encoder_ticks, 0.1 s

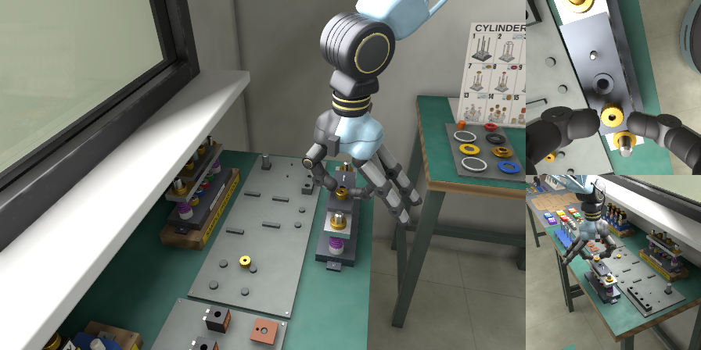R joints 39 58 54 105 -61 52 -125, 716 -12 122, 0 0 -100, -98 17 0, 24, tips 0 -25 158, 30 125 157, 0 23 161, -30 124 157. Torso joints 570. Camera 611 511 561, 37 -71 -60, -90 -42 -7
2496,2709,2667,3239,1353,2642,623,24,0,-25,158,30,125,157,0,23,161,-30,124,157,570

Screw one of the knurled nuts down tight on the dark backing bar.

2520,2737,2709,3240,1315,2676,377,18,0,-21,158,30,124,158,0,19,161,-30,124,157,569
